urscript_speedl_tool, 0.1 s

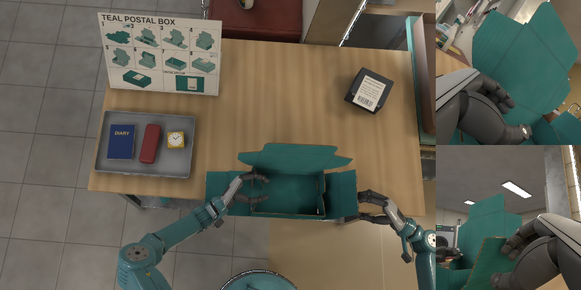R 432 1161 175, -90 38 20, -12 -67 73, 31, tips 15 24 124, 21 69 125, 4 70 125. L 151 1176 233, 99 10 -3, -5 20 -98, 34, tips 23 -24 124, 21 -73 125, 6 -73 125. Base. Camera 1249, 0 95 31, 100 0 0

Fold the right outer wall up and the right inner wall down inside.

speedl(in_tool([0.013, 0.087, 0.043, 0.36, 0.07, -1.09]), a=5) # right
rq_move(170) # right
set_thumb([0.000, 0.000, 0.000]) # right
set_index([0.000, 0.000, 0.000]) # right
set_middle([0.000, 0.000, 0.000]) # right
speedl(in_tool([0.000, 0.000, 0.000, 0.00, 0.00, 0.00]), a=5) # left
rq_move(159) # left
set_thumb([0.000, 0.000, 0.000]) # left
set_index([0.000, 0.000, 0.000]) # left
set_middle([0.000, 0.000, 0.000]) # left
set_base([0.000, 0.000, 0.00])
